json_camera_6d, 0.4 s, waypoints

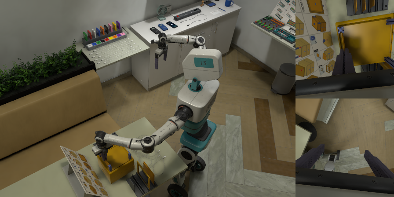R 111 -300 2381, -2 69 72, 55 -60 59, 128. L -299 417 1940, -1 69 73, 81 -42 41, 2. Base. Camera 1906, 2 -69 -72
{"right": {"position": [0.111, -0.300, 2.381], "rotation": [-0.838, -0.405, 0.366, 0.545, -0.600, 0.585], "gripper": 0.128}, "left": {"position": [-0.299, 0.417, 1.940], "rotation": [-0.583, -0.595, 0.552, 0.812, -0.416, 0.410], "gripper": 0.002}, "base": [0.000, 0.000, 0.000]}

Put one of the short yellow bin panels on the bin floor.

{"right": {"position": [0.111, -0.300, 2.381], "rotation": [-0.838, -0.405, 0.366, 0.545, -0.600, 0.585], "gripper": 0.128}, "left": {"position": [-0.299, 0.417, 1.940], "rotation": [-0.583, -0.595, 0.554, 0.813, -0.415, 0.409], "gripper": 0.024}, "base": [0.000, 0.000, 0.000]}
